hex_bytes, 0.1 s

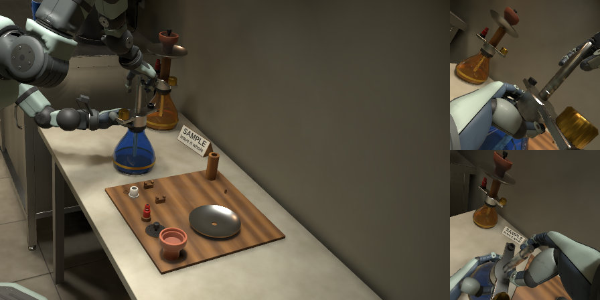R -171 567 1389, -16 97 21, 83 2 55, 44, tips 13 11 104, 20 68 105, 6 68 105, -8 34 55. L -171 678 1397, 92 0 -40, -40 1 -92, 50, tips 14 -7 104, 18 -69 105, 4 -69 105, -10 -67 102. Base. Camera 834, 7 46 88, 99 -15 0

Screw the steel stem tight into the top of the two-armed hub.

7F67FA8098968E868D73F8008008008008008008008008008008008007FF8018058008008009047F780C8018008008008087F4806800800800800800800
